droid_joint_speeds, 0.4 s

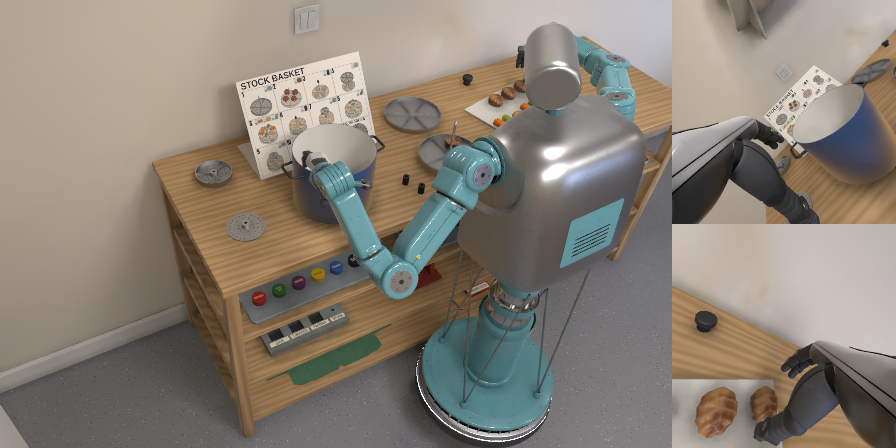R joints 83 52 -76 53 62 -55 36, 646 -523 932, -1 1 -100, 88 -47 -1, 78, tips 15 0 124, 22 94 126, 4 94 125. L joints -13 44 81 122 90 -97 -18, 292 520 1092, 34 -6 -94, -92 16 -34, 96, tips 15 12 123, 21 -106 124, 4 -106 125. Torso joints 296. Base. Camera -748 1096 2128, 61 -37 -70, -50 -87 3

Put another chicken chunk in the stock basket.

[-0.11, -0.09, 0.02, -0.19, 0.00, 0.14, -0.04, 0.18, 0.000, 0.000, 0.000, 0.000, 0.000, 0.000, 0.000, 0.000, 0.000, 0.00, 0.00, 0.00, 0.00, 0.00, 0.00, 0.00, 0.00, 0.000, 0.000, 0.000, 0.000, 0.000, 0.000, 0.000, 0.000, 0.000, 0.000, 0.000, 0.000, 0.000]
